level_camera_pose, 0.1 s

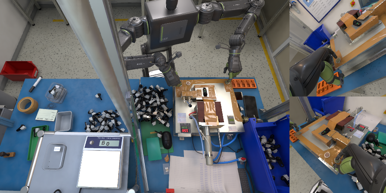R 189 891 511, 44 83 33, 33 19 -93, 5, tips 15 32 124, 16 61 125, 6 44 74, -10 40 66, -22 39 60. L 495 912 544, 0 98 -21, 1 21 98, 40, tips 15 -9 116, 15 -85 118, 6 -43 75, -10 -40 66, -21 -39 59. Base. Camera 1014, -3 91 41, 100 3 0
R547723378544583533533519407005t500500500i500500500m500500500r500500500l500500500 L624728386500598479501521598040t500500500i500500500m500500500r500500500l500500500 B500500500

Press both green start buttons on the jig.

R547726378544583533533519407005t499500500 L624731386500598480501520598041
